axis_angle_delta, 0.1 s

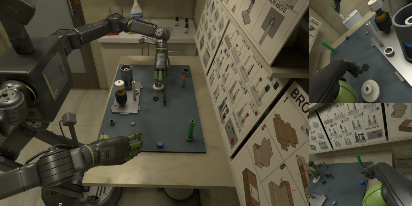R 402 -279 180, -1 82 -57, 100 1 -1, 96, tips 15 -12 123, 21 106 124, 4 106 125, -13 107 122, -28 104 102. L 517 181 70, 0 0 -100, 1 100 0, 77, tips 15 -1 125, 24 -93 126, 6 -92 126, -10 -40 66, -21 -39 59. Base. Camera 518 -675 674, -2 74 -67, 100 2 0

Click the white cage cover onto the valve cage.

right position: 0.0 0.0 0.0; rotation: -0.02 -0.98 0.20 0.1; thumb: 0.0 0.0 0.0
left position: 0.0 0.0 -0.4; rotation: 0.06 0.09 -0.99 0.5; thumb: 0.0 0.0 0.0; index: 0.0 0.0 0.0; middle: 0.0 0.0 0.0; ring: 0.0 0.0 0.0; little: 0.0 0.0 0.0
base: 0.0 0.0 0.0
